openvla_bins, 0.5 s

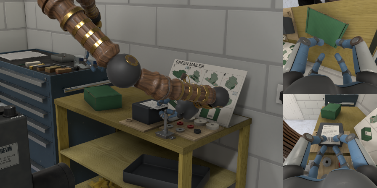R 101 57 1609, -66 16 73, 67 55 49, 37, tips 0 -28 179, 28 0 179, 0 28 179, -28 0 179. L -216 -143 2009, 15 98 -8, -99 16 4, 60, tips 0 40 179, 40 0 179, 0 -39 179, -40 0 179. Base. Camera 573, 0 -96 -27

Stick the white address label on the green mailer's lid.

123 127 133 128 128 128 49 128 128 128 128 128 128 128 128 128 128 128 128 128 128 128 128 128 128 78 128 128 128 128 128 128 128 128 128 128 128 128 128 128 128
